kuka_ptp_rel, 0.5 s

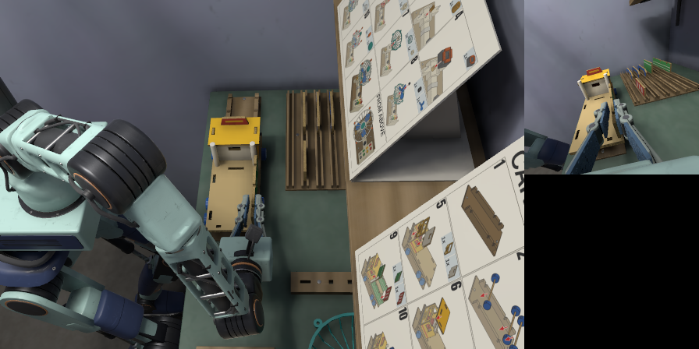R joints 36 56 2 106 51 82 16, 410 5 98, 0 95 -31, 100 0 0, 13. Torso joints 344. Base. Camera 515 -562 1024, -8 57 -82, 100 3 -7

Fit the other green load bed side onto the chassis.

PTP_REL {A1 -5.14, A2 -1.95, A3 3.21, A4 -3.71, A5 4.65, A6 -0.65, A7 7.98}
